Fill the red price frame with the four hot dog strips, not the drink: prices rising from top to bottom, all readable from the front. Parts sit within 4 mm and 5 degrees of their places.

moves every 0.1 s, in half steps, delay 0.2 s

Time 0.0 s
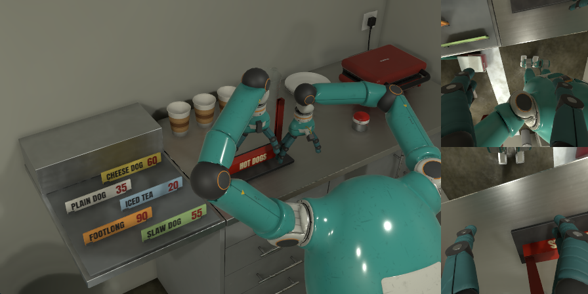C536 R565778617500600500406500467126t500425646i512574647m488574647e638732631 L522730551500600500594500534126t500575645i512426647m488426647e493701489

hold
R500492500e498506501 L502494499e494498502
R500476500501500502500e494508499 L500480497501500502500e488488505
R500460497e493496495 L500464497503500500500e490472500
R500448497503500500500e492482491 L502450496e497458497
R502444499e493476488 L503444495e505450493
R500450500e496472485 L502450496501500502500e508448491
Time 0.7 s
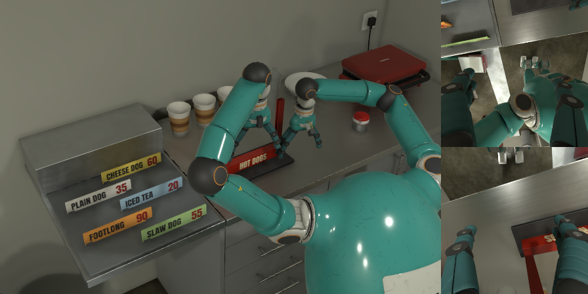C536 R565771616499600501406499467126t500425646i512574647m488574647e637732630 L522724551500600502594500534126t500575645i512426647m488426647e492698489

R500456500e499470483 L500458497e510448487
R499462498e500470482 L499462498e513448484
R499466498e501474479 L498464501e516446484
R500472500e501482476 L498470504e517444486
R500488503497500500500e502490475 L496484508499500498500e518444488
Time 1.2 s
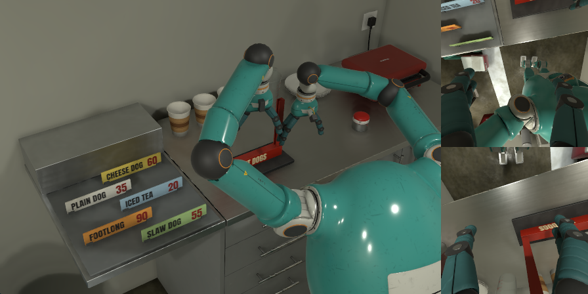C536 R565758616499600502406500467126t500425646i512574647m488574647e636724626 L523710550499600502594500534126t500575645i512426647m488426647e494683486

R498508504e499510486 L495500509496500498500e510470500
L498506507
R500508503499500498500
hold
hold
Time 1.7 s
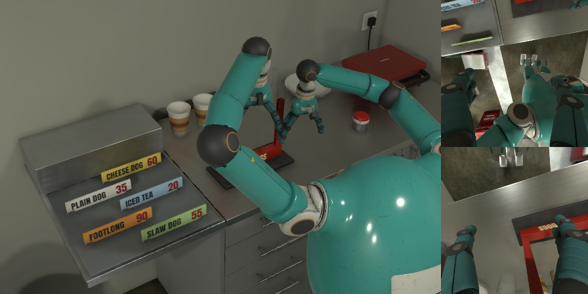C536 R565757617500600500406500467126t500425646i512574647m488574647e635724622 L522709552500600499594500534126t500575645i512426647m488426647e498673485

hold
hold
hold
hold
hold
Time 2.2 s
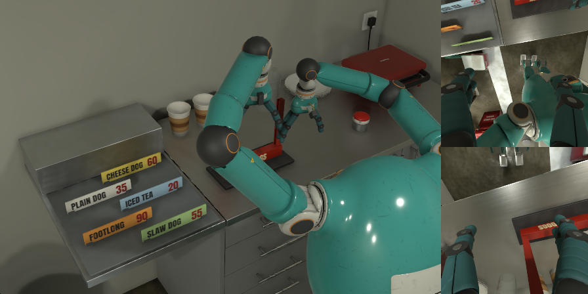C536 R565756617500600500406500466126t500425646i512574647m488574647e635723622 L522708552500600500594500534126t500575645i512426647m488426647e497673485

hold
R513498500 L496502495500496500500t500494500i500506500m500506500
R527498501e529488507 L492506491500490500500t500488500i500512500m500512500
R548496502e556472511 L486512483500482500500t500488500i500512500m500512500
R572494503e581462511 L479516478500474500500t500490500i500511500m500511500
R589496504e600454505 L474520472500468500500t500493500i500511500m500511500
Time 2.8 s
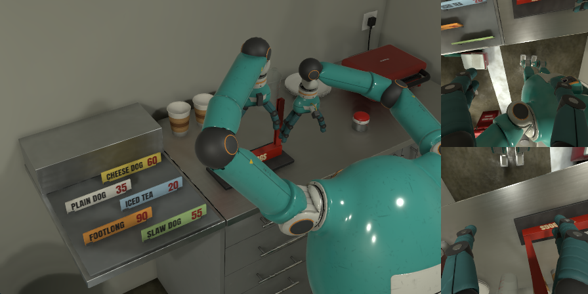C536 R568756617500600500406500467126t500425646i512574647m488574647e638722622 L521709551500600500593500538119t500569646i512433647m488433647e497674484

R599494504e611448496 L472522469500464500500t500495500i500511500m500511500
R601494503e607468492 L472524469500464500500t500495500i500511500m500511500
R600492505e602488488 L472524469498464501500t500494500i500511500m500511500e468546483
R600494505e600498483 L469522469498464501500t500492500i500511500m500511500e470546483
R598496505 L472522469498466501500t500492500i500511500m500511500e464554491
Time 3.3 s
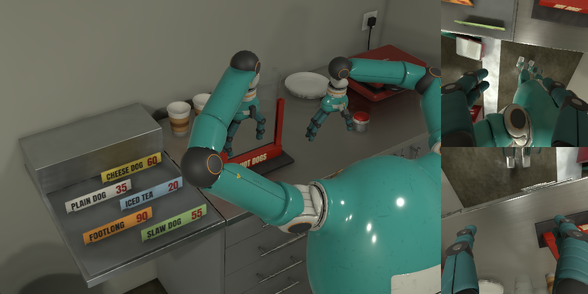C536 R592755617499600501406499466126t500425646i512574647m488574647e665711623 L514714543501600501577499564090t500557646i512450647m488450647e488684479

R586494504 L476520474498470501500t500491500i500512500m500512500e475544489
R575496503 L479518478498472501500t500491500i500512500m500512500e504514471
R573496504 L478516477498474501500t500491500i500512500m500512500e530492449
R586494504 L476518471498470501500t500491500i500513500m500513500e544484437
R596496504 L472522469498466501500t500489500i500512500m500512500
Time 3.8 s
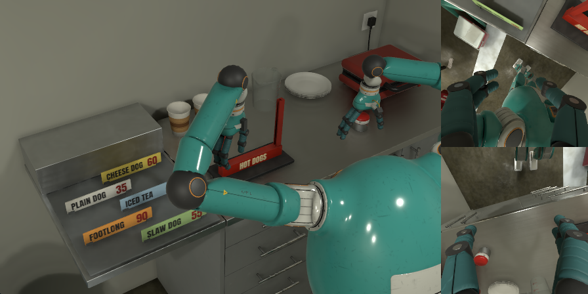C536 R617754618499600501406499466126t500425646i512574647m488574647e691711616 L506720536500600500554500584061t500545646i512467647m488467647e482695474

R599492504 L470522467501464502500t500488500i500506500m500506500
R598496505 L469524466501464502500t500487499i500504499m500504499
R589496504 L470522467498466501500t500487499
R579496505 L469522469498464501500t500494498i500506498m500506498e527506467
R555496504 L469522469500464503500t500497500i500501500m500501500e517518470
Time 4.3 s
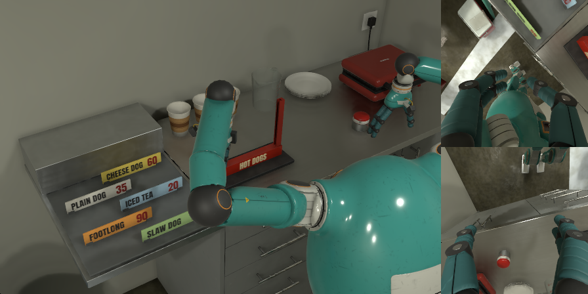C536 R643752619499600501406499466126t500425646i512574647m488574647e714710599 L499726528500600501524499597031t500528646i512480647m488480647e495692457

R530498501 L469522469501464502500t500496499i500502500m500502500e515518472
R513500500 L470524470500464500500t500488497i500507498m500507498e520512473
L470522470498464501500t500499500i500501500m500501500e518514478
L474520472498468501500t500502501i500497501m500497501e504526483
L477516475498472501500e494534484
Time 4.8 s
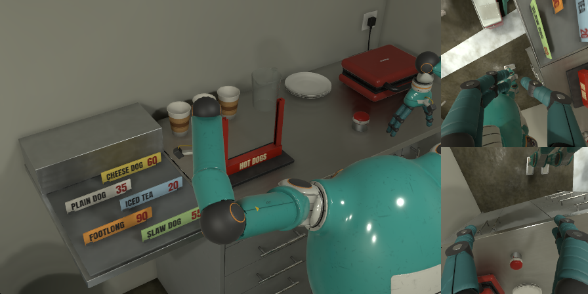C536 R656751619499600501406500466126t500425646i512574647m488574647e722707587 L490733519500600501489499599015t500517644i512485646m488485646e501695448

L483512483500480503500t500502501e491528489
L490508490500488500500e493520495
R501500502 L496504495500494500500e496508498
Le500502500
hold
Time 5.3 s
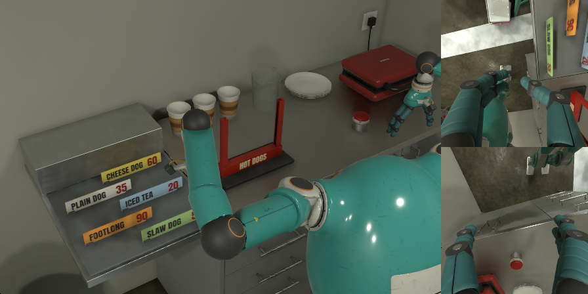C536 R656752619500600501406500466126t500425646i512574647m488574647e722707587 L485737513500600500467500594020t500519645i512482647m488482647e501702445

hold
hold
hold
hold
B505502505
B516508518
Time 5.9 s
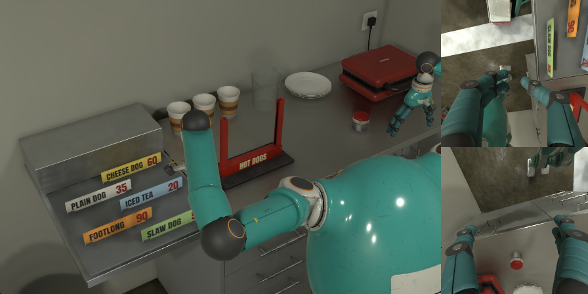C536 R656751619500600501406500466126t500425646i512574647m488574647e722707587 L484737513500600500466500594020t500519645i512482647m488482647e501702445

B529515534
B540520547
B546523553
B545523551
B537519543
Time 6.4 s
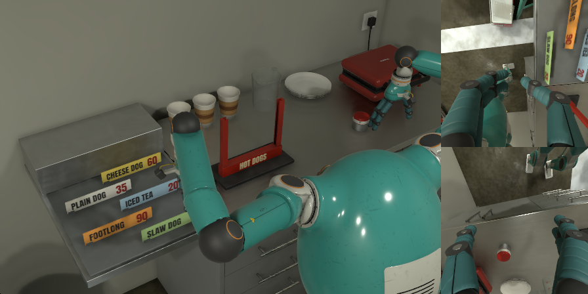C536 R638752632499600501409500458126t500425646i512574647m488574647e706707606 L476737510500600500458500591020t500519645i512482647m488482647e498702444

B524512528
B509505512
hold
hold
hold
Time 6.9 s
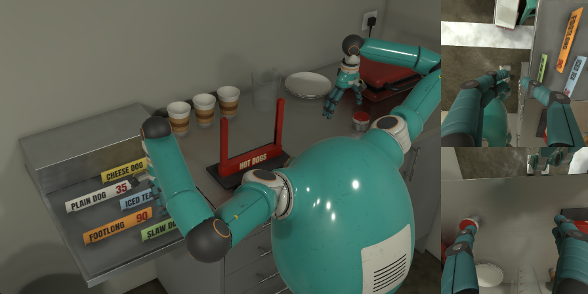C536 R606752649500600500416500446126t500425646i512574647m488574647e678707632 L462738506500600500446500584020t500519645i512482647m488482647e495702443

hold
hold
hold
hold
hold
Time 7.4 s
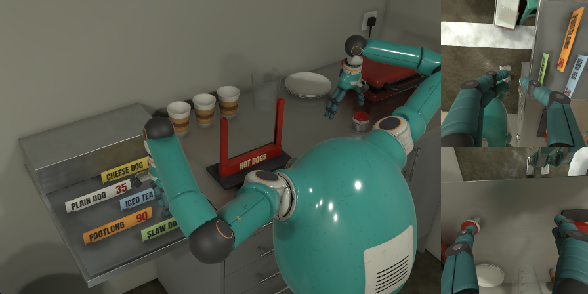C536 R607752648500600500416500446126t500425646i512574647m488574647e679707631 L464737506500600500446500584020t500519645i512482647m488482647e495702443

hold
L491506505
L480516511
L464530522
L449542532
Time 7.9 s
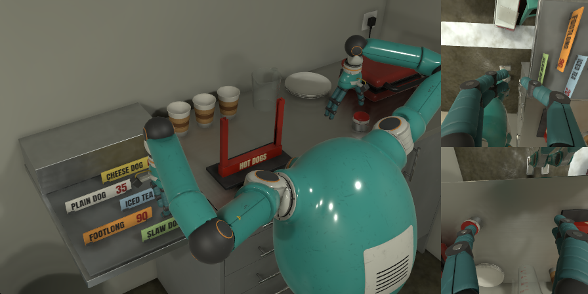C536 R607752648500600501416500446126t500425646i512574647m488574647e679707631 L463738506500600500446500584020t500519645i512482647m488482647e494702443

L438550538
L431556542
L429558543
L428558541
L426558543
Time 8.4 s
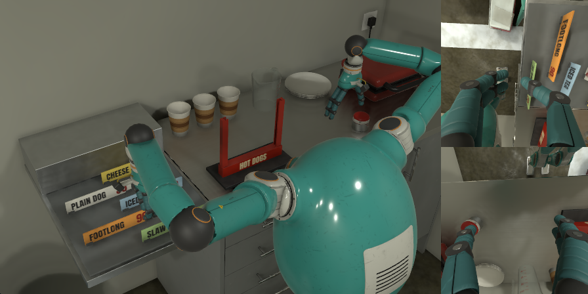C536 R607752648500600501416500446126t500425646i512574647m488574647e679707631 L449749515501600500446500584020t500519645i512482647m488482647e483701450

L428558544
L428558544501498502500
L429556543
L435552541
L443546534
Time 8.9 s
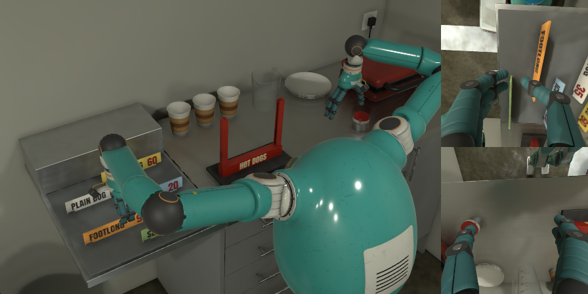C536 R607751648500600501416500446126t500425646i512574647m488574647e679707631 L426767529501600500445500584020t500519645i512482647m488482647e464704468

L459534523498500501500
L476520515
L488508507
hold
hold
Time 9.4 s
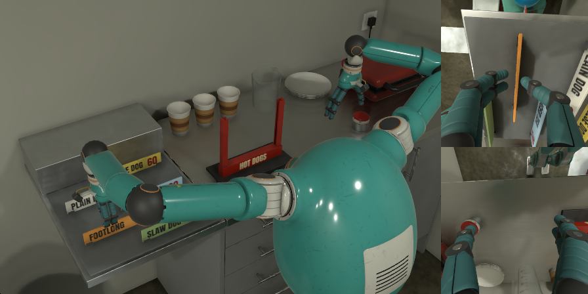C536 R607751648500600501416500446126t500425646i512574647m488574647e679707631 L415776536501600499445501584020t500519645i512482647m488482647e457708476

hold
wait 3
L507504505
L513512510
L522526518
L529536523
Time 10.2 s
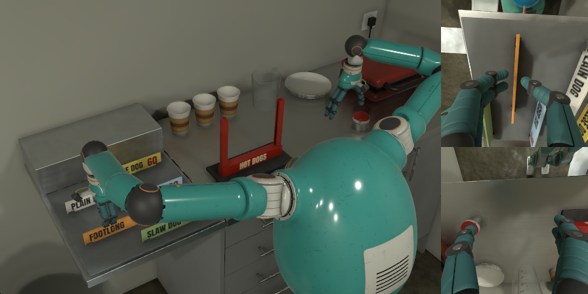C536 R607751648500600501416500446126t500425646i512574647m488574647e679707631 L415777536500600500445500583020t500519645i512482647m488482647e457708476

L531540521
L524540516503502500500
L513532510
L505522503500500500500t500496500i500504500m500504500
L500514500i500505500m500505500
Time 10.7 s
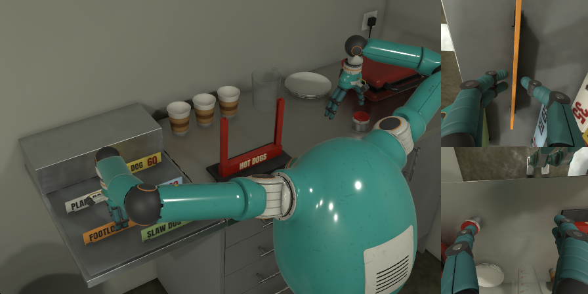C536 R607752648500600501416500446126t500425646i512574647m488574647e679707631 L422786541500600500445500584020t500519645i512482647m488482647e456710478

Lt500495500i500505500m500505500
L500502500t500496500i500505500m500505500
Lt500496500i500505500m500505500
Lt500496500i500505500m500505500
Lt500496500i500505500m500505500
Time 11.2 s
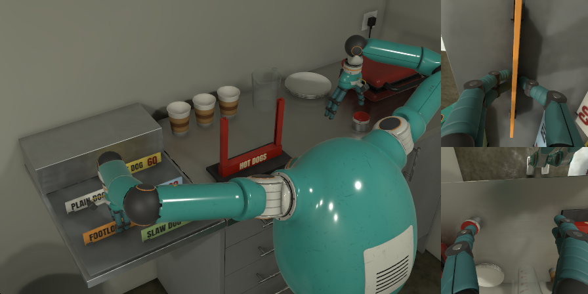C536 R607751648500600501416500446126t500425646i512574647m488574647e679707631 L422789542500600500445500584010t500514645i512487647m488487647e455711478

Lt500498500i500503500m500505500
Lt500496498i500504498m500504498
Lt500487494i500510495m500510495
Lt500479488i500516491m500516491
Lt500478488i500517492m500516492
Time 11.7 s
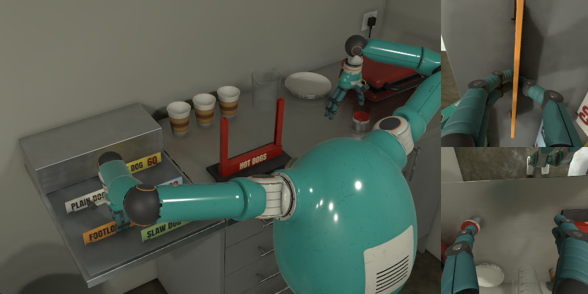C536 R608752648500600501416500446126t500425646i512574647m488574647e679707631 L423789541500600500445500584003t500511646i512491647m488492647e455711478

Lt500478488i500517492m500517492
L500498500
L500490500
L498478501
L500462503
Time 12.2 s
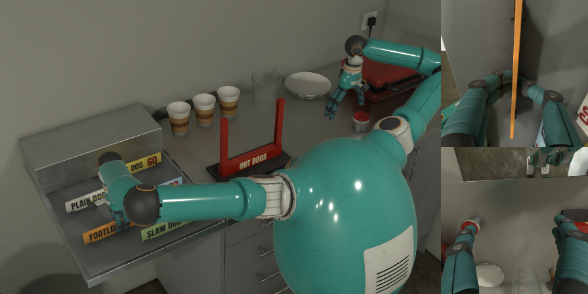C536 R607751648500600501416500446126t500425646i512574647m488574647e679707631 L423789541500600500445500584000t500509645i512492646m488492646e455711478

L504448505
L516430513
L532418523
L546418537
L558426545
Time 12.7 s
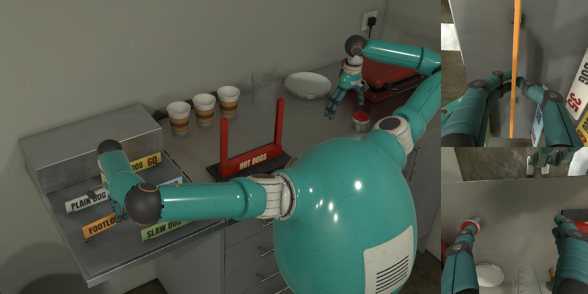C536 R607751648500600501416500446126t500425646i512574647m488574647e679707631 L424777543500600500445500584000t500509645i512492646m488492646e457709477

L562430550499500498500
L562430550e487494537
L562428550499500498500
L565426550499500498500
L565430550497500497500
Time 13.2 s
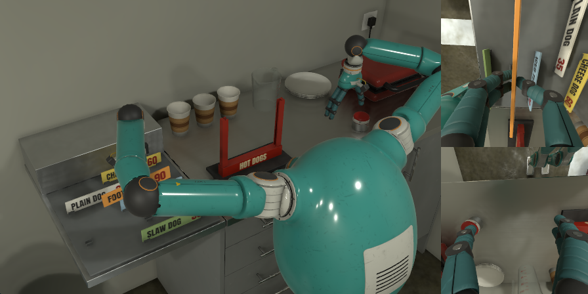C536 R607752648500600501416500446126t500425646i512574647m488574647e679707631 L440757554500600500446500584000t500509645i512492646m488492646e455707483

L562430550
L563432552499500498500
L567436553
L571444555499500498500e501472577
L577454558e511460574
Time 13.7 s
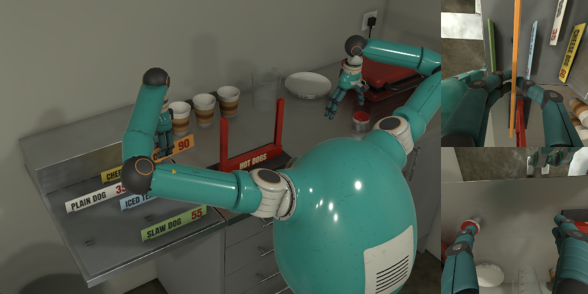C536 R607752648500600501416500446126t500425646i512574647m488574647e679707631 L458737568501600498446502584000t500509645i512492646m488492646e451704500

L584468561499500498500e519454573
L585480562499500498500e523458572
L585492562e525468578
L586496564
L586500564499500498500
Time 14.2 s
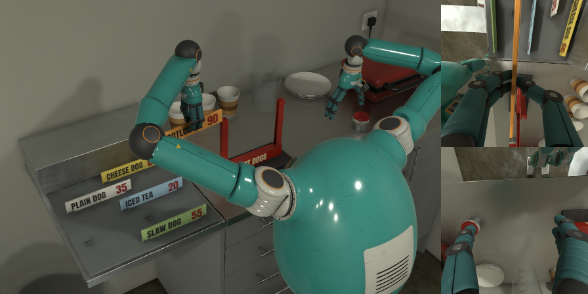C536 R608752648500600500416500446126t500425646i512574647m488574647e679707631 L479726584502600496446504584000t500509645i512492646m488492646e455694521

L587500561
L588500562500502497500
L586500564
L576500554t500480489i500518491m500518491
L563500544500500500500
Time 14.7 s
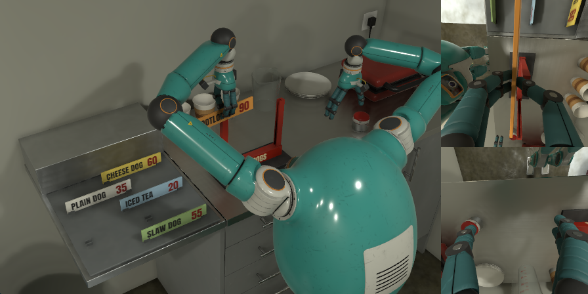C536 R607752648500600501416500446126t500425646i512574647m488574647e679707631 L504725601503600495447506584000t500509645i512492646m488492646e465689544

L545498533
L527500520
L511500507
L501500502
hold
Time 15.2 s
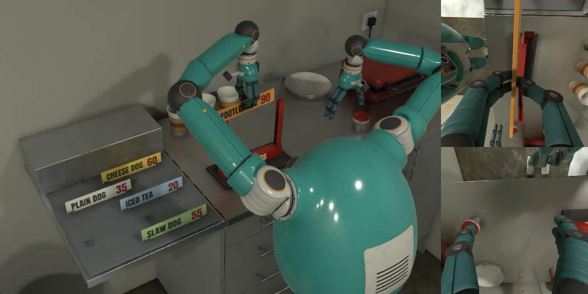C536 R608752648500600501416500446126t500425646i512574647m488574647e679707631 L519725612503600494447506584000t500509645i512492646m488492646e475688558

L500500500
hold
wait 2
L504502507499500498500
L510504518
L520508533
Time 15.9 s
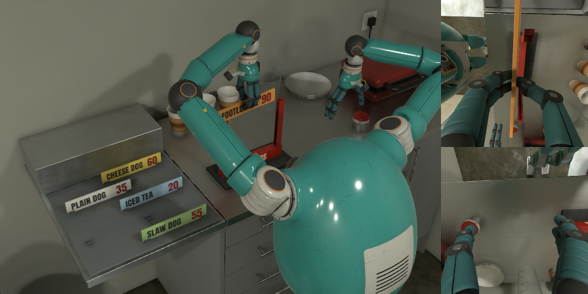C536 R607752648500600501416500446126t500425646i512574647m488574647e679707631 L519725612503600495447506584000t500509645i512492646m488492646e475688558

L526510541
L522512536
L516516526
L509522514
L503524503e494506499
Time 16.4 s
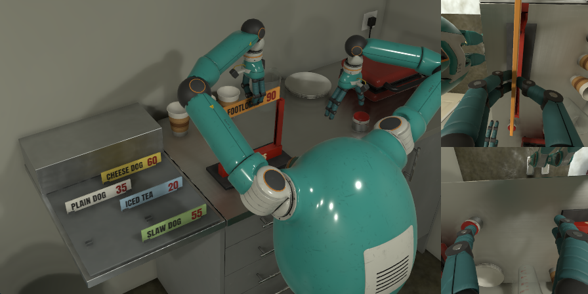C536 R608752648500600501416500446126t500425646i512574647m488574647e679707631 L524727620504600494447507584000t500509645i512492646m488492647e482689565

L500522500e492504496
L500518500500500497500e493504498
Le496504498
L502502499500500500500
hold
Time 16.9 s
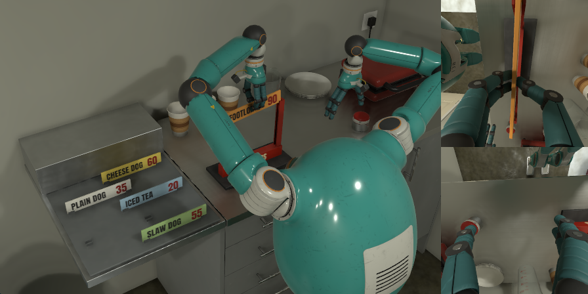C536 R607752648500600501416500446126t500425646i512574647m488574647e679708631 L525733622504600494447507584000t500509645i512492646m488492646e481691566

L500502500
hold
hold
hold
L500510500
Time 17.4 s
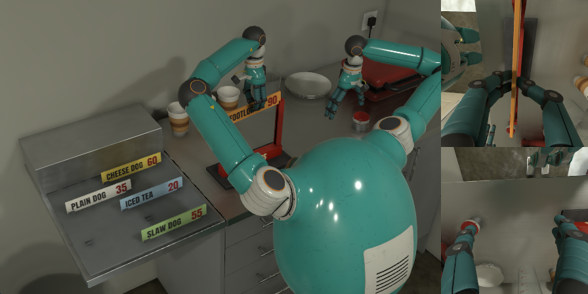C536 R607752648500600501416500446126t500425646i512574647m488574647e679707631 L525734622504600494447507584000t500509645i512492646m488492646e481691566

L500522500
L500544500
L500562500
L502578499
L500588497
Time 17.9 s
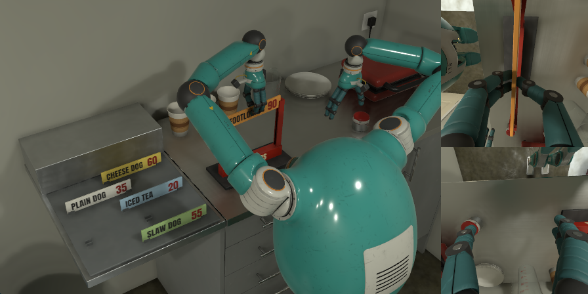C536 R608751648500600501416500446126t500425646i512574647m488574647e679707631 L526739622504600494447507584000t500509645i512492646m488492646e480693567

L500592497
L500590497
L500586497
L500580497
L500560497
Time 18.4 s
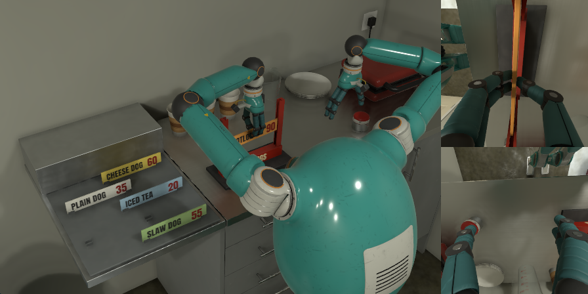C536 R607752648500600501416500446126t500425646i512574647m488574647e679707631 L525762622504600494446507584000t500509645i512492646m488492646e476704569

L500542497
L502528496
L502522496
hold
hold
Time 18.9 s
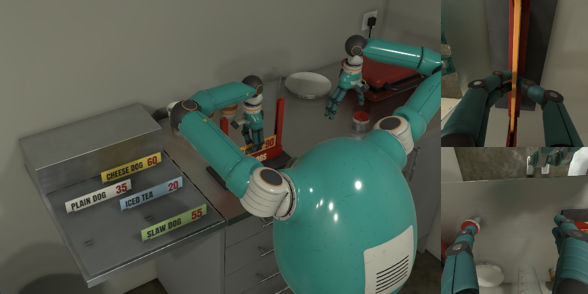C536 R608751648500600501416500446126t500425646i512574647m488574647e679707631 L525776622504600495446507584000t500509644i512493646m488493646e474711570

hold
L500520497
Lt500484492i500513494m500513494
L500514497t500495498i500505498m500505498
L500508497t500501500i500499500m500499500
L502504499t500502500i500498500m500498500
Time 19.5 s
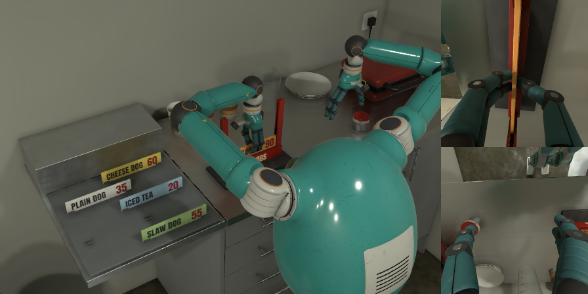C536 R608752648500600500416500446126t500425646i512574647m488574647e679707631 L525776622504600495446507584000t500510644i512492646m488493646e474711570

L502496499t500502500i500497500m500497500
L502482499t500503500i500496500m500496500
L500466500t500507500i500493500m500492500
L498440501503500500500t500508500i500493500
L498416501504500502500t500504501i500495501
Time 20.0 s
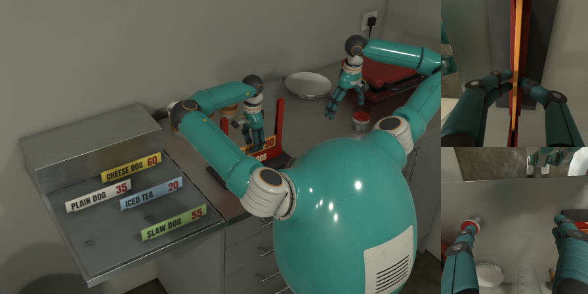C536 R607751648500600501416500446126t500425646i512574647m488574647e679707631 L526774622504600494446507584009t500515645i512489646m488489646e474711570

L500400500504500505500i500497501e513442487
L500394500503498503500e517440486
L498392501503498503500t500499500m500499500
L496390501504500502500
L479406497503500503500
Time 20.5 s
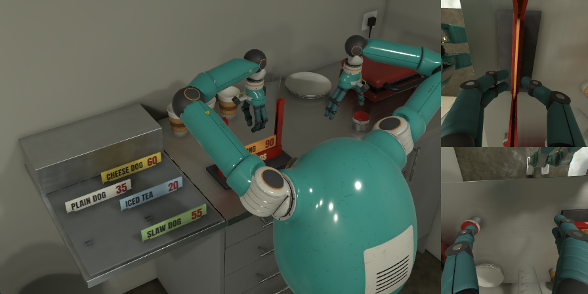C536 R608751648500600501416500446126t500425646i512574647m488574647e679707631 L525749622502600497446503584020t500520645i512482647m488483646e477698567

L456418494503500503500
L431444492
L407470488
L394490484
L391498484498498501500
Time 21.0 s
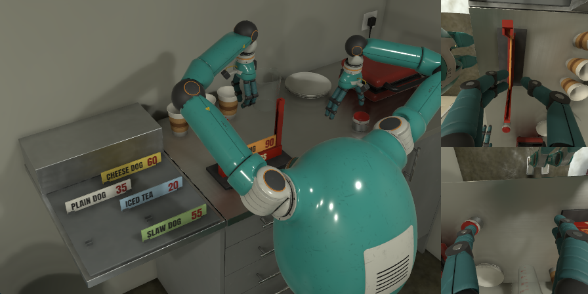C536 R608751648500600501416500446126t500425646i512574647m488574647e679707631 L511726620501600500446500584020t500519645i512482647m488482646e475689558

L391504484
L391510484
L394522484
L395534486
L400550486
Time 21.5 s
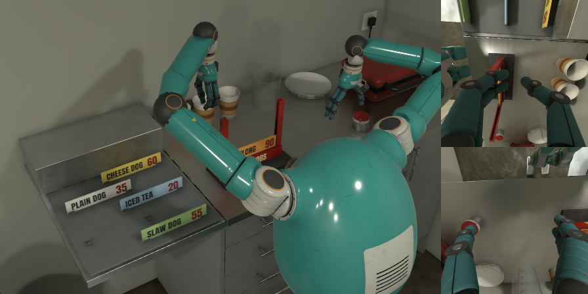C536 R608751648500600501416500446126t500425646i512574647m488574647e679707631 L484727616500600500445500584020t500519645i512482647m488482646e466693550

L406560487
L412564487e476528474
L415564488
L413566486
L412568484
